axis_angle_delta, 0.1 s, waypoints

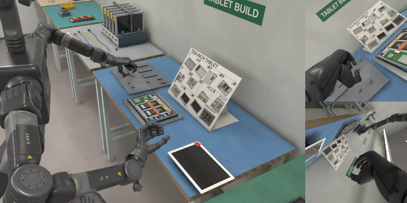R 471 -289 200, 96 25 11, -24 97 -9, 26, tips 15 27 124, 21 67 125, 4 67 126, -12 68 122, -27 70 109. L 494 392 103, 46 -6 -88, -88 10 -47, 7, tips 17 -31 106, 18 -63 108, 6 -43 74, -10 -40 66, -21 -39 59. Base. Camera 211 -1063 878, 23 81 -55, 96 -27 1

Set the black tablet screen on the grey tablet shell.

right position: 0.5 -0.3 -0.3; rotation: 0.77 0.59 -0.24 10.2; gripper: 2.5; thumb: 0.0 0.0 0.0; index: 0.0 0.0 0.0; middle: 0.0 0.0 0.0; ring: 0.0 0.0 0.0; little: 0.0 -0.1 0.0
left position: -0.1 0.0 0.1; gripper: 0.7; thumb: 0.0 0.1 0.1; index: 0.0 0.0 0.0; middle: 0.0 0.0 0.0; ring: 0.0 0.0 0.0; little: -0.1 0.0 0.0
base: 0.0 0.0 0.0
